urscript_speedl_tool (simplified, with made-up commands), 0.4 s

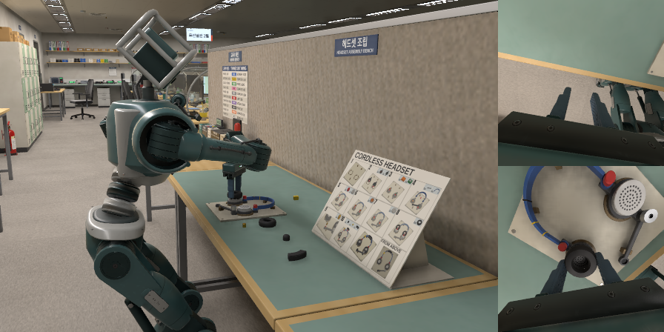R -54 464 1700, 0 100 0, -38 0 -92, 53. L -290 335 1926, 0 100 0, 31 0 -95, 37. Base. Camera 517, 0 21 98, 100 0 0

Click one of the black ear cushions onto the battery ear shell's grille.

right: speedl(in_tool([0.000, 0.001, 0.004, 0.00, 0.00, 0.00]), a=5)
right: rq_move(165)
left: speedl(in_tool([0.000, 0.000, 0.000, 0.00, 0.00, 0.00]), a=5)
left: rq_move(168)
set_base([0.000, 0.000, 0.000])
